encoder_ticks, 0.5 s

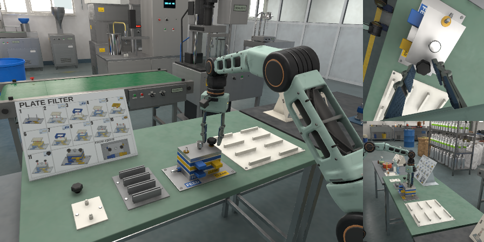R joints 1 39 -15 67 10 75 39, 617 -101 130, 0 0 -100, 81 59 0, 47. Torso joints 301. Base. Camera -54 510 577, 76 -52 -39, -56 -83 2
2065,2492,1882,2813,2157,2902,2486,47,301,0,0,2048

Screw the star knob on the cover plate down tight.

2128,2483,1995,2818,2079,2895,1971,47,301,0,0,2048
